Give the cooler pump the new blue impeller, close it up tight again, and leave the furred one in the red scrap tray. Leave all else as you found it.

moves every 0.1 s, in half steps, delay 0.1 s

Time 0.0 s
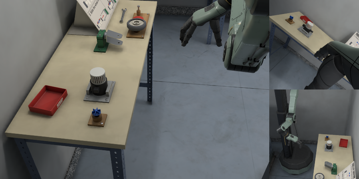C542 R560664503500600500401500511115t519487648i527625649m505626650r484626645e571623423

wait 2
Ri501500500m501500500r500488501
Ri502500500m502500500r500451492
Ri503500500m502500500r502430465
Rm502500500r503441438
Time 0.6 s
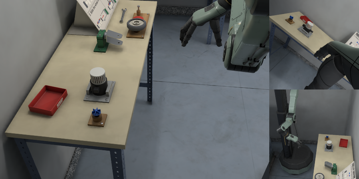C542 R560664503500600500401500511115t519487648i529625649m507626650r483591643e571623423

Rr504473445
hold
Rr500500491
Ri500499501
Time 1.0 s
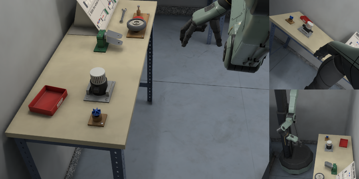C542 R560664503500600500401500511115t519487647i530625649m508626650r487548580e571623423

R484500497500506500500t500501500i500497501
R460498490500516500500t500508502i500494502m500496500r500500499
R433498483500522500500t500501500i501500500m500498500r499500500
R411498478500524500500t500501500i500502499m500498500r500500501
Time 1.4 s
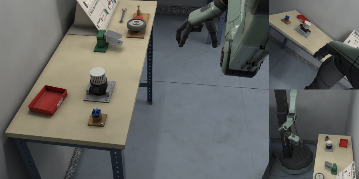C542 R551664501500600500402500521111t520491649i530620651m508623650r487548579e566627418

R399500474500524500500t500498500i500503499r500500501
R397500475500524500500
R399498474500524500500
R397498475502524502500
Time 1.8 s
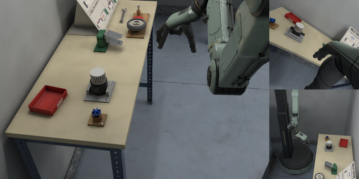C542 R532664496501600500407501537113t519489648i530620651m508623650r487548580e559633410

R397500475502524502500
R397502475500524502500
R397500477500524502500
R397502477500524502500
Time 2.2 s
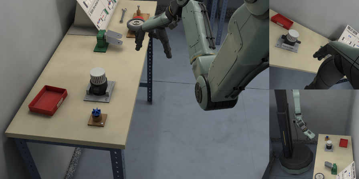C542 R506664490500600500417500556113t519490648i530620651m508623650r487548580e548638399

R399504474500524500500
R399504474500524500500
R397504475502524502500
R397506475502524502500
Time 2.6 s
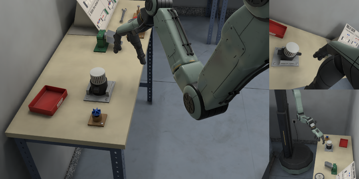C542 R486664486501600499428501569113t519490648i530620651m508623650r487548580e542639395

R399510474500524502500
R399514476500524502500
R411516480502524500500
R431518483502524500500
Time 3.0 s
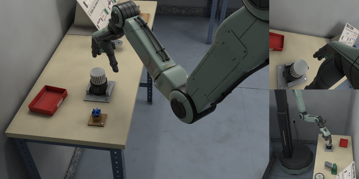C542 R463667480500600500442500581113t519490648i530620651m508623650r487548580e533638392

R459514488500516502500
R486506495500506502500
hold
hold
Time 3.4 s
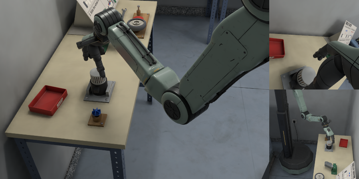C542 R456669478500600500450500587113t519490648i530620651m508623650r487548580e528637391

R500502502t500502500
R500514502t500506500i500499499m500496500
R504526504t500508500i500496499m500493500
R506536504t500510500i500493499m500490500
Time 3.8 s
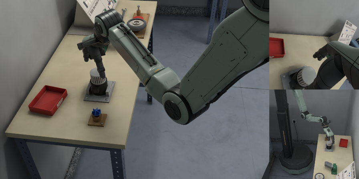C542 R456672478500600500450500587106t520494649i530618651m508621650r487548580e528638391

R504538504t500510500i501494498m500489500
R502538502t500511500i501494499m500489500
R502532500t500511500i500492500m500489500
R502524500t500511500i500490500m500490500
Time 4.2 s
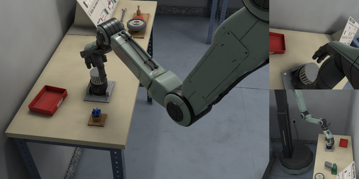C542 R457680479500600500450500587082t520507649i531610650m508607650r487548580e529638390

R500516500t500511500i500489500m500489500
Rt500510500i500490500m500489500
Rt500509500i500490500m500489500
Rt500497500i500489500m500489500
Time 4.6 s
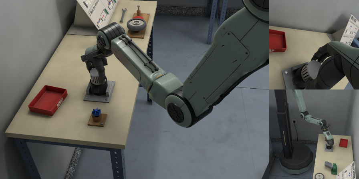C542 R457683479500600500450500587057t520518649i531596650m508593650r487548580e530639390

Ri500489500m501500500
Rt500508499i500497499m500495498r500500499
Rt502531494i498489497m500486495r500500497
Rt504549485i497479494m499477492r500500496
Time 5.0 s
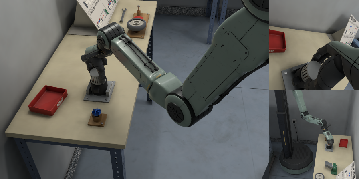C542 R457683479500600500450500587052t520518649i531589650m508590650r487548580e530639390

Rt505553481i497474493m499474490r500500496
Rt505553480i497472492m499471489r500500496
Rr500500497
Rr500500497
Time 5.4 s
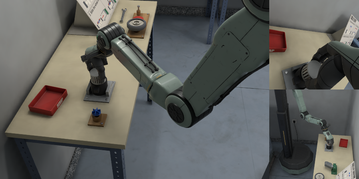C542 R457683479500600500450500587049t520521648i530589649m508589649r487548574e530639390

R500498502r500501497
hold
Rt505553480m499472490r500501497
hold
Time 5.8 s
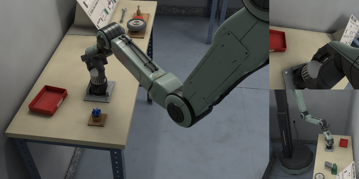C542 R457683479500600500450500587049t520521649i530589649m507589649r487549571e530639390

Rr500501497
R500494502
R500486502
R500474502r500501499
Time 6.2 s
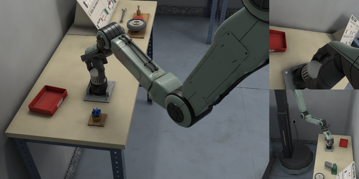C542 R457683479500600500450500587049t520521649i530589649m506589650r487550568e530639390

R502462500
R502464498
R500466498
R498474500
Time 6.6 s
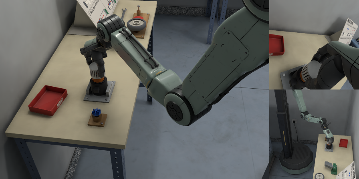C542 R457675479500600500450499587049t520521649i530589649m506589650r487551567e529638391

R500488500
hold
hold
hold
hold
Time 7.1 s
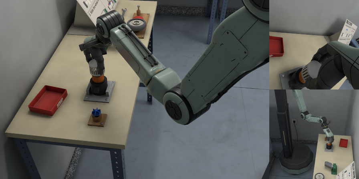C542 R457672479500600500450500587049t520521649i530589649m506589650r487551567e529638391

Rt504553480
R500502500
hold
R500500498
hold
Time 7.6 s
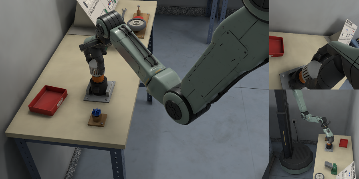C542 R457673479500600500450500587049t519521649i530589649m506589650r487551567e529638391

hold
R505494524500506500500
R510490552500514500500
R513490577500516500500
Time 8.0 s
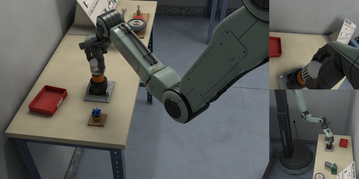C542 R458672483500600500453500588049t519521649i530589649m506589650r487551567e528637392

R516498593500516500500
R518514597500516500500
R518534591502516500500
R515560573502516500500
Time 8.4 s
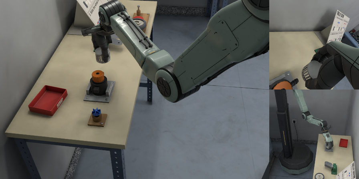C542 R462675505500600499466501594049t519521649i530589649m506589650r487551567e523629408

R510582552502516500500
R505588530502514500500
R503582514504514500500
R502560502504512500500
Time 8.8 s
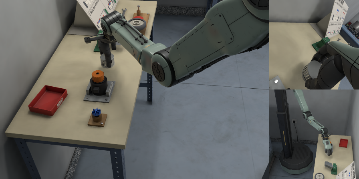C542 R463693513501600499477501597049t519521649i530589649m506589650r487551567e520624414

R500536498502508502500
R498516498
hold
R500500498
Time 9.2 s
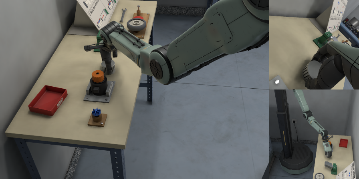C542 R463698513500600500480500598049t519521649i530589649m506589650r487551567e520623414

hold
Rt502541488i499479495m501479493
Rt500515498i500493499m501492498
Rt500499500i499500500m499500500
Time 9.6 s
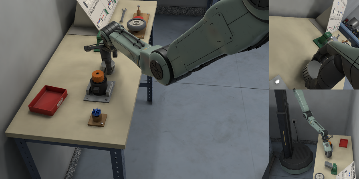C542 R463698513500600500480500598049t518520649i531589649m507589650r487551567e520623414

Ri499501500m499500500
Rt501500500i499501500m499501500
Ri500501500
R500498500500504500500t500499500i500503500m500503500
